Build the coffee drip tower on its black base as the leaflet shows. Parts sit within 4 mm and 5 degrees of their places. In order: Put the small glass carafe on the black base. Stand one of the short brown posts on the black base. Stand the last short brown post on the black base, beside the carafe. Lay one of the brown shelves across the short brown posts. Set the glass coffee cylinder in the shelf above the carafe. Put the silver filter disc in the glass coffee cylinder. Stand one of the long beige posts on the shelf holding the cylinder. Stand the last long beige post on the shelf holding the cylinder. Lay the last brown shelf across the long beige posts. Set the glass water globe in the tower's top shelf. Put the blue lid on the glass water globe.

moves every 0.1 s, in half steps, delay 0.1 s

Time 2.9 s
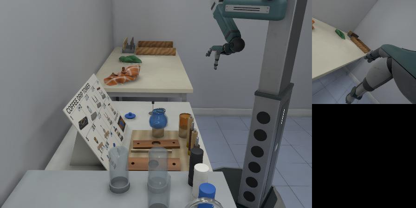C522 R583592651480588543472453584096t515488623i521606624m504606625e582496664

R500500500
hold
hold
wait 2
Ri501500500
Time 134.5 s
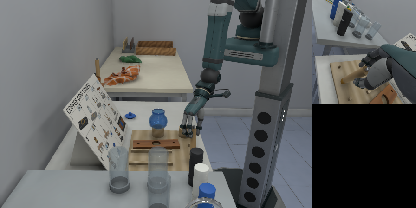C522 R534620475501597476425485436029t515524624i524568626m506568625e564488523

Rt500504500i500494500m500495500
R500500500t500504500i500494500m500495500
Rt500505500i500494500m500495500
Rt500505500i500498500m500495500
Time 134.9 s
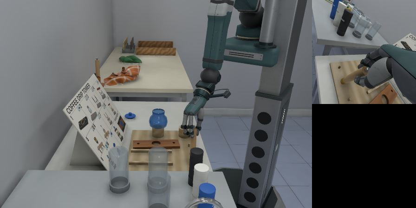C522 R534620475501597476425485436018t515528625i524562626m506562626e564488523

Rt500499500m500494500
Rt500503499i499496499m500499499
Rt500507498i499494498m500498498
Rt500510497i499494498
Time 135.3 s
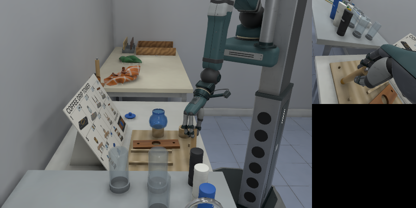C522 R534620475501597476425485436016t516529625i524560626m506559626e564488523

Rm500497499
Rt501509498m500497499
Ri499494498
Rm500496498
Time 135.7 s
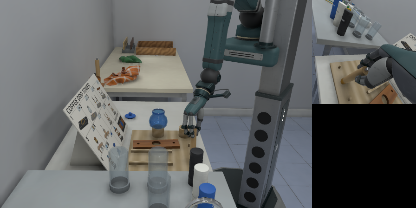C522 R534620475501597476425485436015t515530624i524560626m506560625e564488523

hold
R500488500t502509498
R500468500t502510498
R496452507497502501500
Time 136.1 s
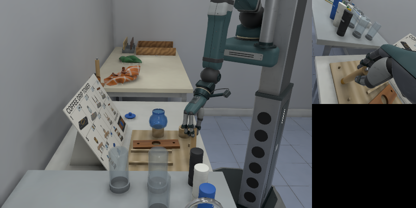C522 R534620475501597476425485436015t515530624i525560626m507559625e564487524

R487448519500504500500
R473448538500510500500t501511497i498493498
R456446557500514500500
R442444574502518501500t502512497
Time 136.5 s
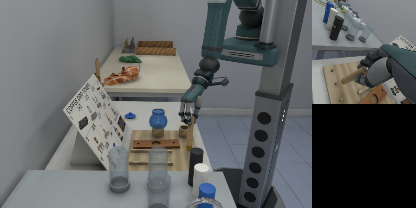C522 R530608480499597476422484439015t515530625i524560626m507559625e565478529

R436446580504520499500
R434450581504520499500t502511497
R429452582504520499500
R427454583504520499500
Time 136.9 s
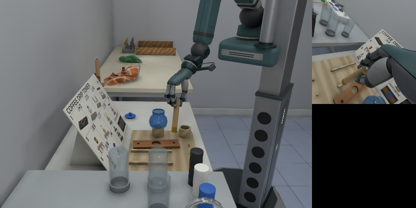C522 R517597496496598478414486451014t515530625i524560626m507559625e563468541

R427456583506520500500
R425458583506520500500
R421460582506518500500
R422460580507518498500
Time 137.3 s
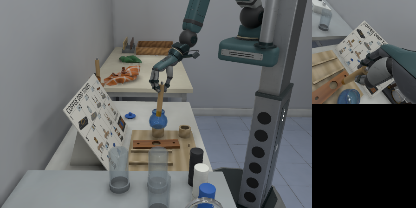C522 R502588513494598483408488463014t515530625i524560626m507559625e562461554

R420462579507518498500
R418462578507516498500
R415466580507516498500
R412468577507514498500
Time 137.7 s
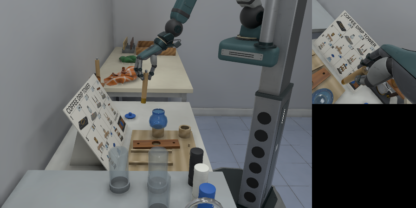C522 R488582527494599487404491473014t515530625i524560626m507559625e560458563

R411470574507512498500
R409472571507512498500
R406476568508510496500
R403478565508508496500
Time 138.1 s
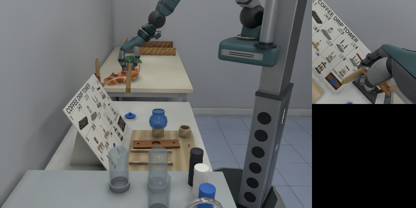C522 R469575542495600492402494482014t515530625i524560626m507559625e556460570

R400484562508508496500
R395490556505506497500
R393496549505504497500
R393506543505504497500
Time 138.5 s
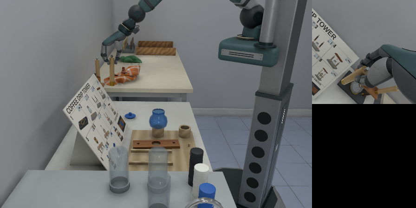C522 R446572555499600498401499487014t515530625i524560626m507559625e547468575

R395516537503504499500
R409520534502504501500
R431520530501504503500
R460514521499504502500
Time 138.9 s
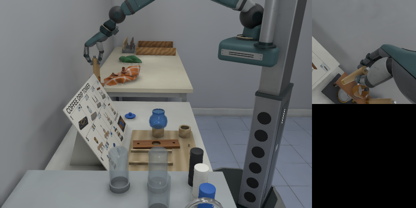C522 R426575563501600500401501490014t515530625i524560626m507559625e535485577

R482506509499502502500
hold
hold
hold
hold
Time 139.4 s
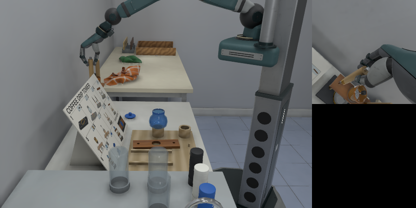C522 R422577565500600500400500491014t515530625i524560626m507559625e532492578

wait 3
R499510497
R497518495
R499522496
R501518498
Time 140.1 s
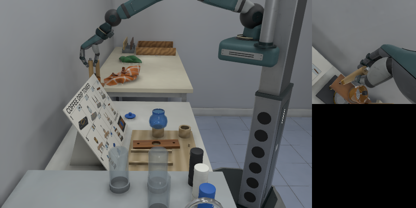C522 R422579564500600500400500491014t515530625i524560626m507559625e532493578

R502520501
R500520500
R500524500
R500524500
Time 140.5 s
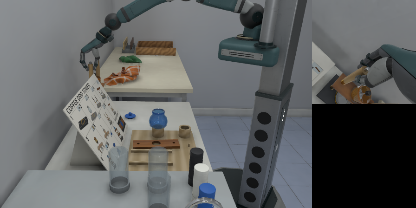C522 R422583564500600500400500491014t515530625i524560626m507559625e531496578

R502518501
hold
hold
Rt501506499i499496499m500498500
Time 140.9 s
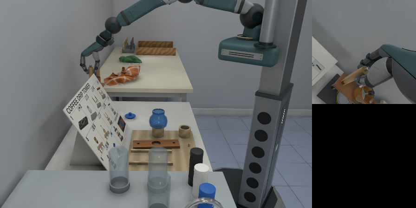C522 R422586564500600500400500491014t515530624i524560626m507559625e531497578

Rt499500500i500499500m500499500
Rt500498500i500502500m500502500
Rt500496500i500504500m500504500
Rt500491499i500512499m500512499
Rm500511500
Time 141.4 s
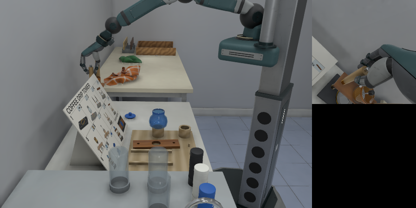C522 R422586564500600500400500491019t515528625i524562626m507561625e531497578

Rt500496500i500507500
Rm500502500
Ri499499500
Rt500501500
